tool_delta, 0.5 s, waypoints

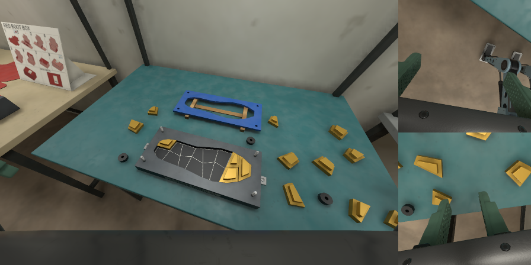R 450 264 105, 1 100 -2, 25 2 97, 38. L -452 261 106, -1 100 -1, 100 1 0, 110. Base. Head 0 52. Camera 388, 0 78 62, 100 0 0

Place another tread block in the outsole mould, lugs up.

R501501500500500500500 L500499501500500500500 B518575387
